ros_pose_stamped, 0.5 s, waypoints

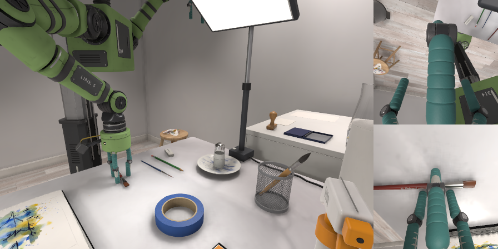R 196 -336 15, 0 0 -100, 91 -41 0, 39. L 455 36 524, 0 0 -100, 0 -100 0, 102. Camera 430 -883 336, -4 96 -27, 100 5 0
right_pose: {position: {x: 0.1963, y: -0.3361, z: 0.0147}, orientation: {x: 0.838, y: 0.545, z: 0.001, w: 0.000}}
right_gripper: {position: 0.0391}
left_pose: {position: {x: 0.4553, y: 0.0357, z: 0.5239}, orientation: {x: 1.000, y: 0.001, z: 0.000, w: 0.000}}
left_gripper: {position: 0.1020}

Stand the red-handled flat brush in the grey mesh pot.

right_pose: {position: {x: 0.1965, y: -0.3364, z: 0.0099}, orientation: {x: 0.838, y: 0.545, z: 0.001, w: 0.001}}
right_gripper: {position: 0.0291}
left_pose: {position: {x: 0.4551, y: 0.0360, z: 0.5239}, orientation: {x: 1.000, y: 0.001, z: 0.000, w: 0.000}}
